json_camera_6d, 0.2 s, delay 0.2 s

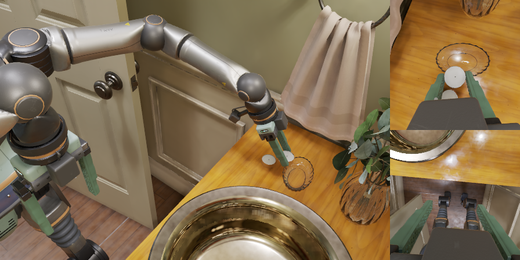R -196 120 563, 0 71 71, -61 56 -56, 80. L 237 66 939, 47 72 51, -30 68 -67, 37. Camera 779, 0 -71 -71
{"right": {"position": [-0.196, 0.120, 0.563], "rotation": [0.790, 0.431, -0.437, -0.613, 0.559, -0.558], "gripper": 0.080}, "left": {"position": [0.237, 0.066, 0.939], "rotation": [0.828, -0.164, -0.536, -0.301, 0.676, -0.672], "gripper": 0.037}}

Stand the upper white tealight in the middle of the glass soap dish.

{"right": {"position": [-0.196, 0.120, 0.563], "rotation": [0.790, 0.431, -0.436, -0.613, 0.559, -0.558], "gripper": 0.080}, "left": {"position": [0.267, 0.087, 0.921], "rotation": [0.826, -0.166, -0.538, -0.300, 0.678, -0.671], "gripper": 0.035}}
